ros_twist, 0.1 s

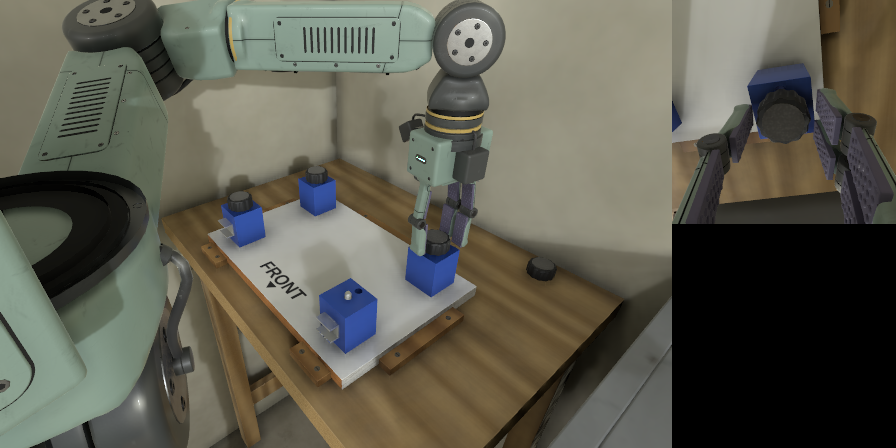R 645 -26 101, 0 0 -100, 93 -37 0, 49. Base. Camera 214 -207 410, 65 54 -54, 63 -78 -2

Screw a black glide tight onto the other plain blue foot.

twist: {linear: {x: 0.000, y: 0.000, z: 0.000}, angular: {x: 0.00, y: 0.00, z: 1.32}}
gripper: {position: 0.049}
cmd_vel: {linear: {x: 0.000, y: 0.000}, angular: {z: 0.00}}
